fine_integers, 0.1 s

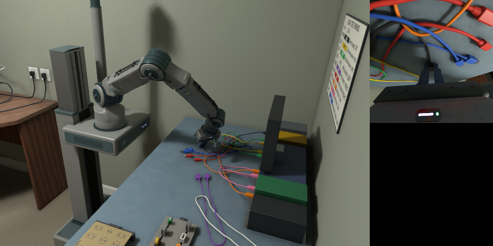R 496 113 16, -37 36 -86, -70 -72 0, 12. Base. Camera 838 -1073 710, -31 85 -43, 93 36 3
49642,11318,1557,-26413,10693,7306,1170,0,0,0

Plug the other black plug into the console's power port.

49647,11321,1747,-26407,10698,7295,0,-6,1,4
